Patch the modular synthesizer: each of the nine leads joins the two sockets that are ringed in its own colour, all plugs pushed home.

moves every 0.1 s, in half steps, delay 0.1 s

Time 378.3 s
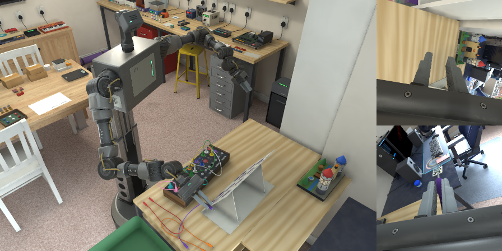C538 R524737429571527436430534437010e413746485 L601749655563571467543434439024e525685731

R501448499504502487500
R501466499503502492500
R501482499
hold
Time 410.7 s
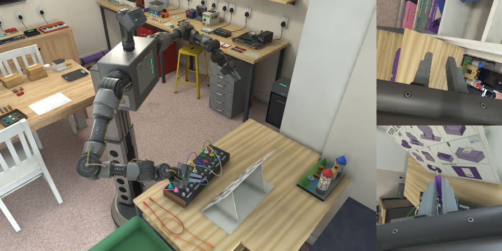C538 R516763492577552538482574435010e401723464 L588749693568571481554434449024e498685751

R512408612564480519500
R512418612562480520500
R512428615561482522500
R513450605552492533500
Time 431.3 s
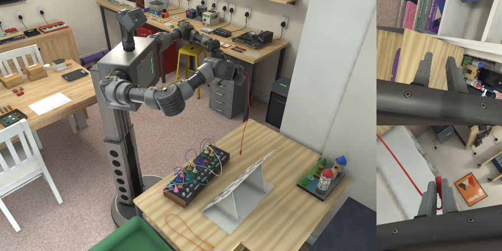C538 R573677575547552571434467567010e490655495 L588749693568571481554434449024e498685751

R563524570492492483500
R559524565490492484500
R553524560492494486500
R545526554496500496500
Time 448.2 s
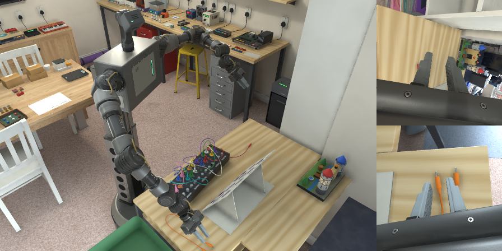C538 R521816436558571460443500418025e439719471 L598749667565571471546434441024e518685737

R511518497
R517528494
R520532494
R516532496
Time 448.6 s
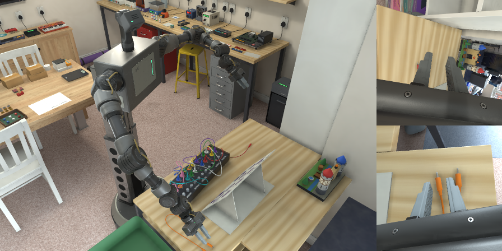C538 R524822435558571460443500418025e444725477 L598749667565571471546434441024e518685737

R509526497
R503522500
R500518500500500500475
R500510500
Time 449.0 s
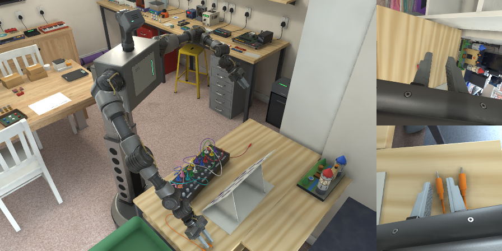C538 R526826434558571460443500418025e448731484 L598749667565571471546434441024e518685737

hold
hold
hold
hold
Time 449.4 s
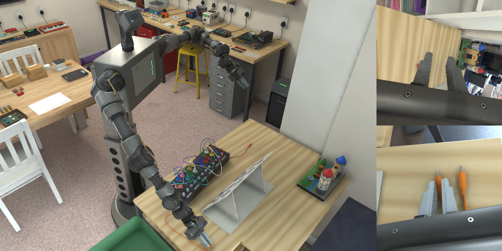C538 R525826434558570460443500418009e448731484 L598749667565571471546433441024e518685737

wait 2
R499492501
R496476504504500499500
R491452503506504497500
R487434507509506494500
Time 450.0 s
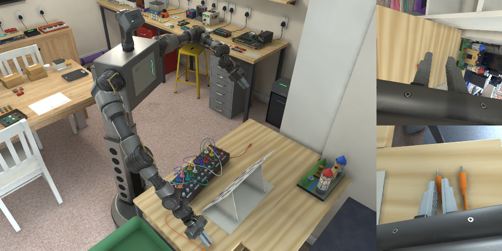C538 R525822435558571460442502419009e444725477 L598749667565571471546434441024e518685737

R486430514516506487500
R486436523524508479500
R484440530536512471500
R483438537543516464500
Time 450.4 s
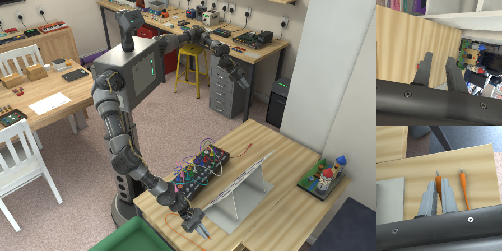C538 R522810438564569466439519423009e431715465 L598749667565571471546433441024e518685737

R480434539547516459500
R479432541548516458500e422484475
R479432541550518457500e429490483
R478436544550518457500e434498490
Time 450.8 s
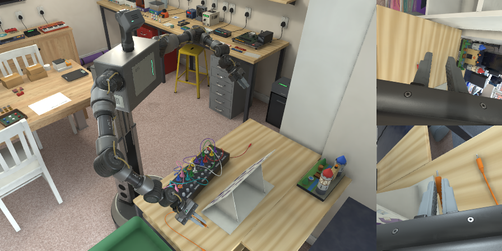C538 R518796447579558479442559444010e415712460 L598749667565571471546434441024e518685737

R477438542547518456500
R473442541548518458500
R461442546554520466500
R450438558558520476500
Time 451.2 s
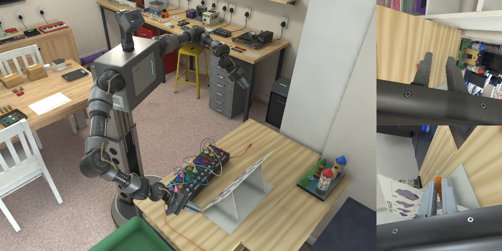C538 R512783455591539484458588478010e402712459 L598749667565571471546434441024e518685737

R444442566561518482500
R446452568562518483500
R454464568561520482500
R466472568558520479500e480512508
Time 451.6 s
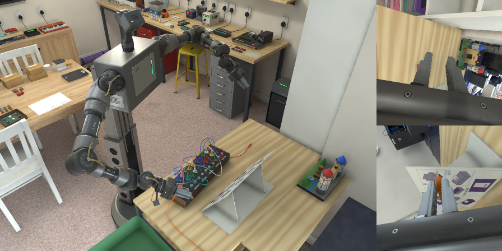C538 R501771469593533487470592524010e391709459 L598749667565571471546433441024e518685737

R475482569558522476500e496530513
R485490571557522475500
R488504573557524475500
R491512573554526478500
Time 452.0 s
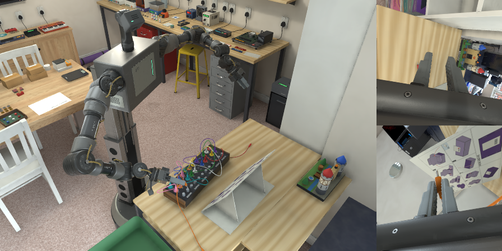C538 R496768483596524484492576564010e391719463 L598749667565571471546434441024e518685737

R490526564552530493500
R488536554551532512500
R488544551551532523500
R487548552551532526500
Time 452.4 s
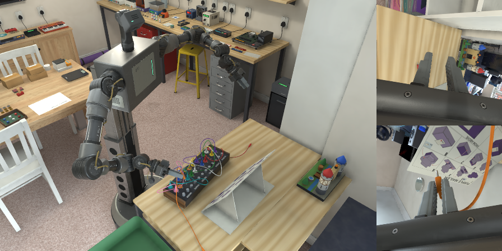C538 R494774496591531473510547588010e394733471 L598749667565571471546434441024e518685737

R484554555551534526500
R484556555551534526500e536548540
R486552551547530524500
R488548542541526521500
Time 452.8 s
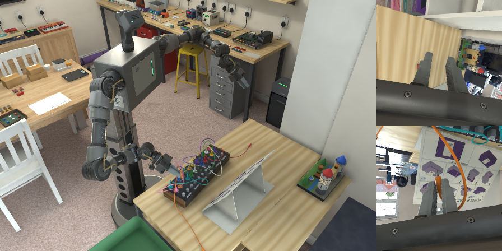C538 R491785508576558469526516595010e401743479 L598749667565571471546434441024e518685737

R488548531530520516500
R491548523521512510500
R494550514511506506500
R496554507
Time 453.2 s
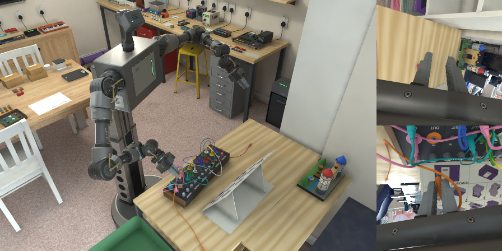C538 R489795514565571473538500593010e403744480 L598749667565571471546434441024e518685737

R499546504e501502501
R499532501e501500499
R500516500
hold
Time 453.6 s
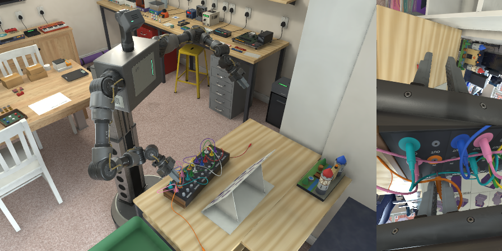C538 R489804514565571473538500592010e403744481 L598749667565571471546434441024e518685737

hold
hold
hold
R496506501
R491512503503500500500
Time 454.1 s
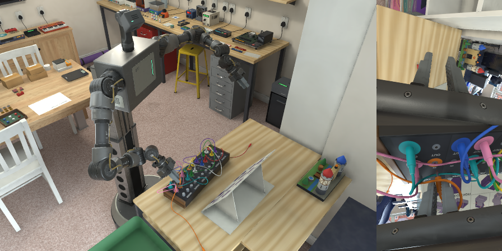C538 R488804514565571473538500592010e403744481 L598749667565571471546434441024e518685737

R491516503
R496516499
R504510496
R511504489
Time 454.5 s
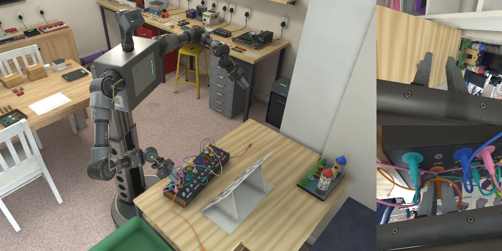C538 R488807514565571474538499592010e402744481 L598749667565571471546434441024e518685737

R516500485
R517500483
R514498486
R509498489
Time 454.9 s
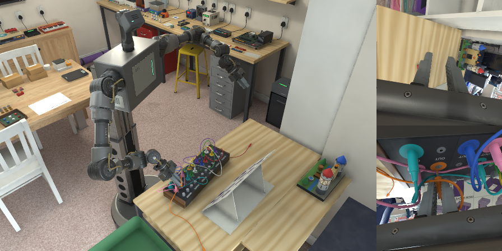C538 R491807511565572474538499592010e403742479 L598749667565571471546434441024e518685737

R499500501
R487500513
R481498518
R484498515e500506506
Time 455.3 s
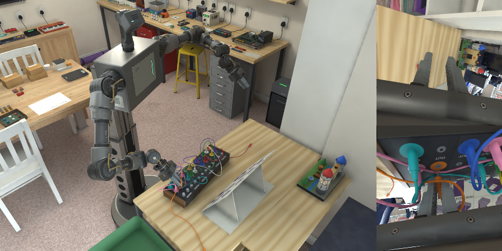C538 R489807513565572474538499592010e402743480 L598749667565571471546434441024e518685737

R490500510
hold
R500504500
R500508500
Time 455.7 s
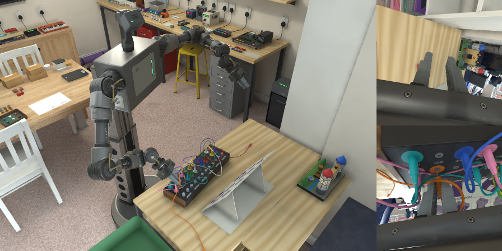C538 R488807514565572474538499592010e403744480 L598749667565571471546434441024e518685737

R500510500
R500510500
hold
hold
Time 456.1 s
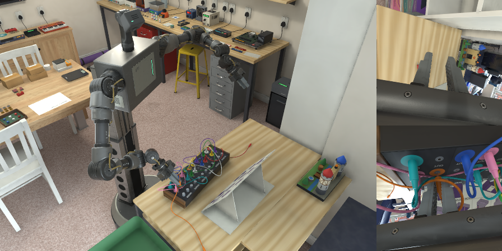C538 R488809514565571474538499592010e403744481 L598749667565571471546433441024e518685737

hold
R497496500
R499486501
R496478504
R491476511
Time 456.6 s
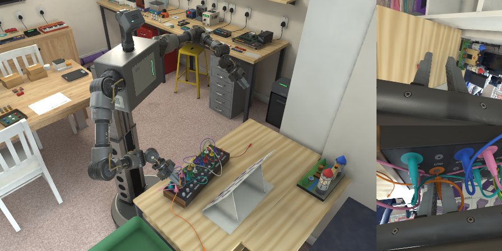C538 R488806514565572474538499592010e403744481 L598749667565571471546434441024e518685737

R486474517
R484476518
R489496514
R496516507
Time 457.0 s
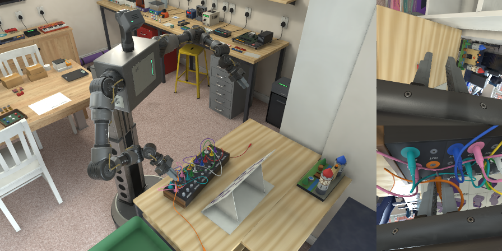C538 R485803518565572474538499592010e401746483 L598749667565571471546434441024e518685737

R506524494
R513520482
R514512477
R511506483
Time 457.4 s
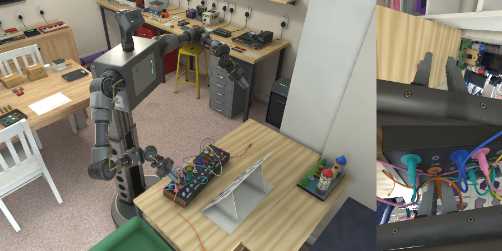C538 R487807515565572474538499592010e402745482 L598749667565571471546434441024e518685737

R507502490e509488486
Re507492490
R500504500
R500508500
